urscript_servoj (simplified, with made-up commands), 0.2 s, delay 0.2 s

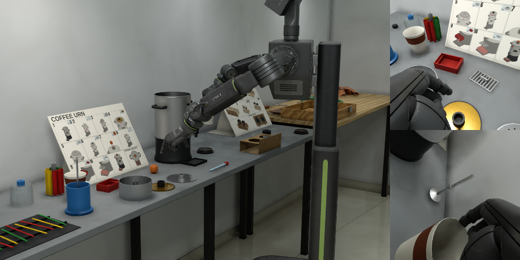R joints 75 83 -93 113 69 -36 -5, 485 -358 191, 16 -20 -97, 78 62 0, 49, tips 12 -1 105, 13 82 106, 6 37 53, -9 36 47, -18 35 43. L joints 27 93 -60 111 63 -19 80, 441 401 152, 15 -54 -83, -85 -50 18, 61, tips 13 11 103, 13 -89 104, 5 -37 62, -8 -34 55, -18 -33 50. Torso joints 767. Base. Camera -135 2350 641, 24 -95 -20, -97 -25 0
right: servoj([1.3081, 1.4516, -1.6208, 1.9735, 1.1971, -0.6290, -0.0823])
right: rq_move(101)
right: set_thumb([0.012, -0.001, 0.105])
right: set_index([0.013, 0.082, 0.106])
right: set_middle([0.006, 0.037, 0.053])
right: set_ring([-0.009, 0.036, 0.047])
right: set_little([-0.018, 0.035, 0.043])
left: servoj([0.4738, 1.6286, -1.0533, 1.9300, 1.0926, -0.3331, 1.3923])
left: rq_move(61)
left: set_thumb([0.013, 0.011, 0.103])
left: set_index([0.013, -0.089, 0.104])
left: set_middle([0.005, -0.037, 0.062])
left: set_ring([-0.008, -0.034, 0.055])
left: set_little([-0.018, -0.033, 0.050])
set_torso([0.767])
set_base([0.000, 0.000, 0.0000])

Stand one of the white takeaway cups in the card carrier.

right: servoj([1.3080, 1.4487, -1.6209, 1.9702, 1.1979, -0.6295, -0.0830])
right: rq_move(148)
right: set_thumb([0.013, 0.009, 0.106])
right: set_index([0.012, 0.072, 0.108])
right: set_middle([0.006, 0.038, 0.053])
right: set_ring([-0.009, 0.035, 0.047])
left: servoj([0.4743, 1.6255, -1.0522, 1.9271, 1.0961, -0.3348, 1.3882])
left: set_ring([-0.008, -0.034, 0.056])
left: set_little([-0.017, -0.033, 0.050])
set_base([-0.029, 0.069, -0.2330])
